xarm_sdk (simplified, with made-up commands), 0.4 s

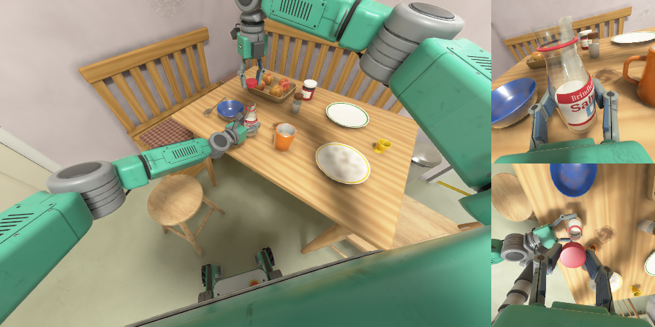R 646 -170 236, 0 0 -100, 17 -98 0, 39. L 655 -179 59, 64 -75 -18, -76 -65 0, 56. Base. Head -14 53. Camera 117 -19 516, 58 -14 -80, -24 -97 0
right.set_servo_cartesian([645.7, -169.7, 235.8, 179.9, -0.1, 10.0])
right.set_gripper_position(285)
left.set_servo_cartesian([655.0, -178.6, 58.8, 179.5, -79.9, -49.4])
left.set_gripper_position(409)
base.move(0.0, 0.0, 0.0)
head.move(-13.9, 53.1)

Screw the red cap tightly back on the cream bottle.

right.set_servo_cartesian([650.0, -172.3, 171.9, 180.0, -0.1, 10.0])
right.set_gripper_position(217)
left.set_servo_cartesian([655.1, -178.7, 58.7, 179.2, -79.9, -49.0])
left.set_gripper_position(353)
base.move(0.1, 0.0, 0.0)
head.move(-14.0, 53.0)
